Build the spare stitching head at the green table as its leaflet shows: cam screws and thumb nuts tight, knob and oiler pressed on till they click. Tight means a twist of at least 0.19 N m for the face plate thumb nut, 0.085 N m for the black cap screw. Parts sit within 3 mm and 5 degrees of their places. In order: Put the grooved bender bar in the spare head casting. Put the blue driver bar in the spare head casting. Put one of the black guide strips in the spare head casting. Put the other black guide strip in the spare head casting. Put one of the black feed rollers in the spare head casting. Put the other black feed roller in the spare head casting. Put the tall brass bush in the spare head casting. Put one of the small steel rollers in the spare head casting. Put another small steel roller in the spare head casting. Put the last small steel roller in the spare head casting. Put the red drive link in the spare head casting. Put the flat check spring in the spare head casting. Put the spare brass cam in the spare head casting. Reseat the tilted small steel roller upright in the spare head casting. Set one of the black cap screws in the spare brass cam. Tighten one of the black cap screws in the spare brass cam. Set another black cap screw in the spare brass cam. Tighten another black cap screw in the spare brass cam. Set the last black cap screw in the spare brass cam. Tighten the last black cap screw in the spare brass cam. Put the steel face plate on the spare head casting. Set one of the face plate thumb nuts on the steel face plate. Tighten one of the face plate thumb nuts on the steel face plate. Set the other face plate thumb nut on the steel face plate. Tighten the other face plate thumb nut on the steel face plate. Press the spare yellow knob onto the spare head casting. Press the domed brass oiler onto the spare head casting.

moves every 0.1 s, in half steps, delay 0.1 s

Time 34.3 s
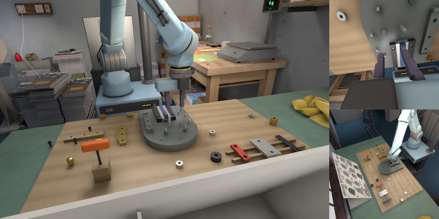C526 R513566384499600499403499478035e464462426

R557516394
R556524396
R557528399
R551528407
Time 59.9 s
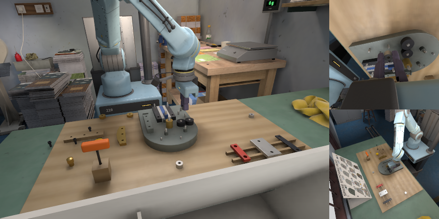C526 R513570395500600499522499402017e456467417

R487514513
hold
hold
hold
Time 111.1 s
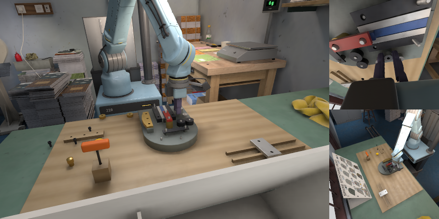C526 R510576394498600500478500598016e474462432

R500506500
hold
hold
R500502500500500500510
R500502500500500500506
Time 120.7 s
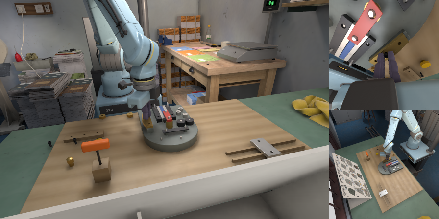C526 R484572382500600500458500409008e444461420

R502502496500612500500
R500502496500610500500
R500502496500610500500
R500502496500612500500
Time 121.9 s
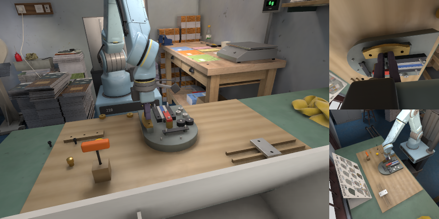C526 R484572380500600500481500598008e465460430

R496502500501596498500
R497502501500576500500
R500502500500546500500
R500502500
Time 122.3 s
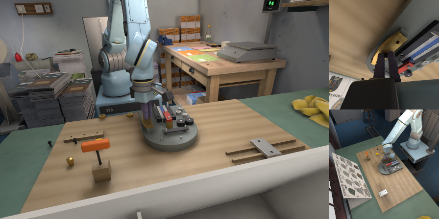C526 R484572380500600500551500586008e472461433

hold
hold
R500502500500498500510
R500502500500498500506
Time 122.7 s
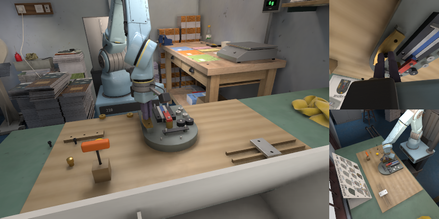C526 R484572380500600500558500582008e473461433

hold
hold
R500498500500490500500
R499496497500464500500
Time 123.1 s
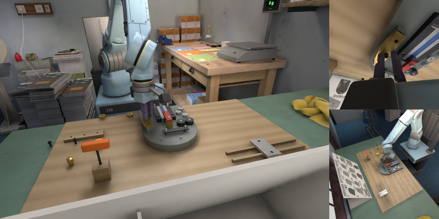C526 R483572380500600500557500582014e473461433

R500494496500434500500
R504496496501406498500e463496484
R505498498501390498500
R504500500500386500500
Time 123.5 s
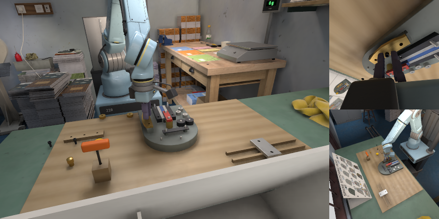C526 R484571379500600500514500599014e468460431

R507500504500384500500
R507500504500384500500
R504500504500386500500
R504500506500384500500
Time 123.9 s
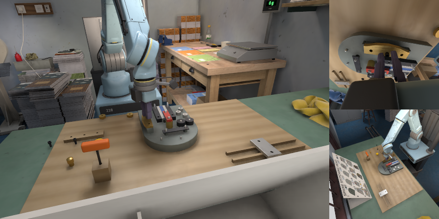C526 R485571380500600500433500575014e461460428

R504500506500386500500
R501500507500386500500e463502484
R499502506500384500500
R497500505500384500500
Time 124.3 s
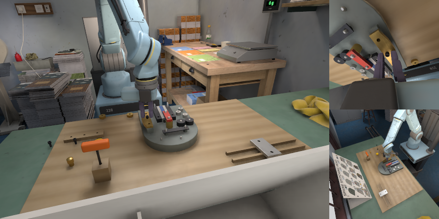C526 R486571381500600500400500497014e454460425

R497500505498386499500
R495500506498386499500
R494500504500384500500
R494500504500384500500
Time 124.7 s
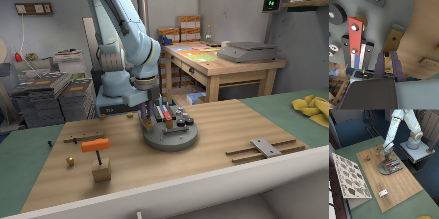C526 R485571382500600500438500421014e446461422

R493500501500386500500
R494500499500388500500
R494500499500390500500e459516479
R495500497500392500500
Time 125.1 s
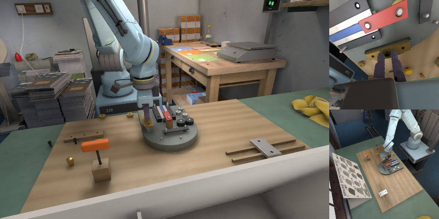C526 R484571382500600500521500402014e439463418

R494500495500390500500
R496502494500392500500
R496500496501396498500
R500500496501410498500
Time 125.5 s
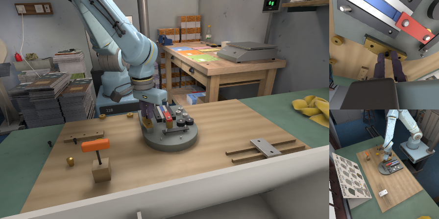C526 R483571381499600500586500449014e431466414

R503500495500426500500
R504500497500456500500
hold
hold
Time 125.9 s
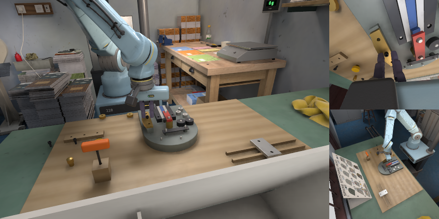C526 R483571381500600500600500501014e427469411

hold
R500502500500500500485
hold
R500500500
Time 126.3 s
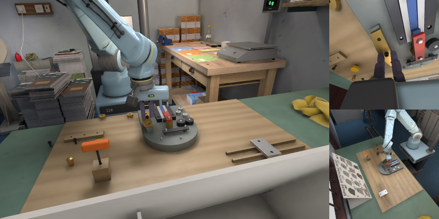C526 R483571381500600500600500501010e427469411

hold
hold
hold
R497500501500514500500
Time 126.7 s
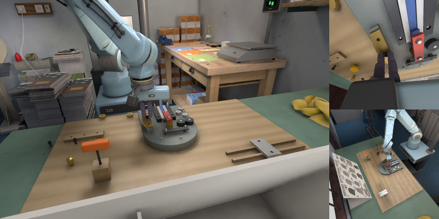C526 R483571381500600500600500501007e427469411

R499500502502542501500
R501500503502570501500
R501500503499592502500
R501500503499604502500e528484516
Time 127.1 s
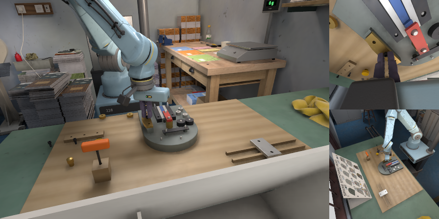C526 R483571381500600501593500464007e429468413

R501500503500608500500
R504500502500610500500
R504500502499612502500
R504500502499612502500
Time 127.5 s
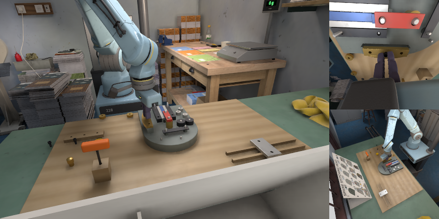C526 R484571382500600500536500407007e435464416

R504500500500612500500
R503500499500614500500
R504500497502616501500
R504500497502614501500
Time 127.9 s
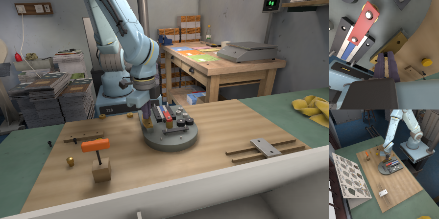C526 R484571382500600500453500412007e443461421

R502500496501614503500
R502500496499614502500e530496513
R500500496500614500500
R500500496500614500500
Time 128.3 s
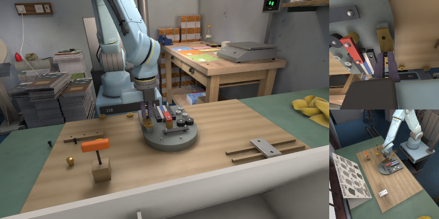C526 R485571381500600500402500479007e451460424

R500500496502616501500
R497500496502616501500
R497500496500614500500
R496500498500614500500
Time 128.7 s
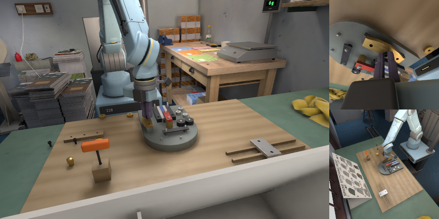C526 R485571380500600500421500561007e458459427

R496500498502612501500
R496500500502614501500
R496500500500614500500
R496500500499614502500
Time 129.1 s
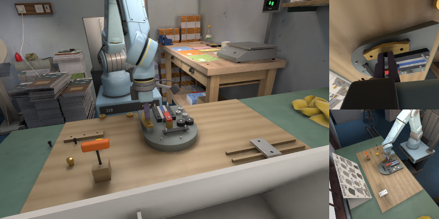C526 R484571380500600501496499600007e465460430

R495500502499616502500
R496500503500608500500e528504512
R496500503500590500500
R499500502500566500500
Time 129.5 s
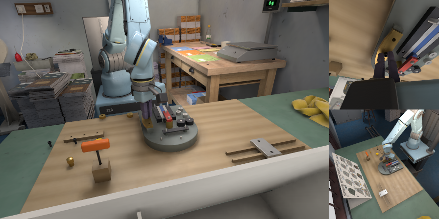C526 R483571380500600501571500571007e473460434

R499500502500534500500
hold
hold
R500500500500500500510
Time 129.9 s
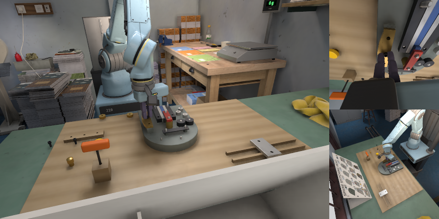C526 R483571380500600501585500553007e475461435

R500500500500500500507
hold
hold
R500500500500492500500
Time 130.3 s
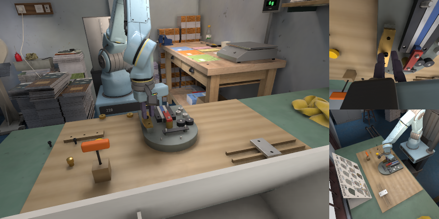C526 R483571380500600501585500553015e476461435

R499500497500466500500
R498500495500436500500
R501500494500410500500
R504500496500392500500
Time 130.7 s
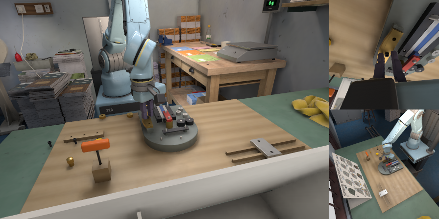C526 R483571380500600501562500578015e473461434

R505500498501388498500
R505500498501386498500
R506500501500386500500
R507500504500386500500
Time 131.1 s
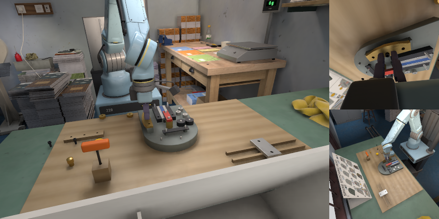C526 R484571379500600501482499598015e466460430

R506500505500386500500e463500484
R504500504500386500500
R504500504500386500500
R504500506500386500500
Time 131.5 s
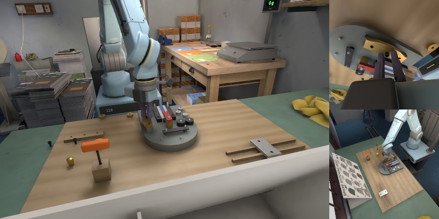C526 R485571380500600500413500550015e458460427

R501500507500386500500
R498500508500388500500
R496502507500386500500
R497500505500386500500
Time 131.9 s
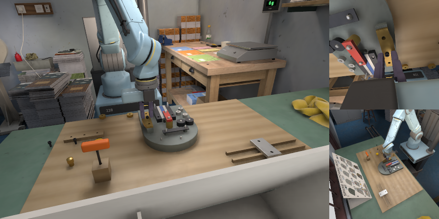C526 R486571382500600500406500466015e452460424

R496500504498386499500
R494500504498386499500
R494500504500386500500e458510481
R495500502502386501500
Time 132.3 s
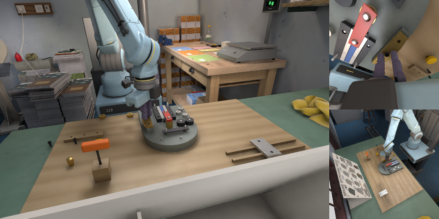C526 R485571382500600500465500406015e445461421

R492500498500388500500
R492500498500388500500
R494500499500390500500
R496500496501392498500
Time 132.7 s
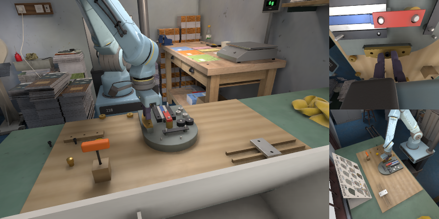C526 R483571382499600500548500412015e436464417

R496500496501394498500
R496500494500396500500
R500500496500410500500
R503500495500426500500
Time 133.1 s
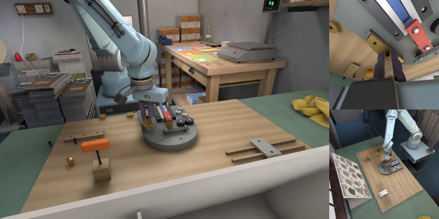C526 R482571381500600500596500472015e429467413

R504502497500456500500
hold
hold
hold
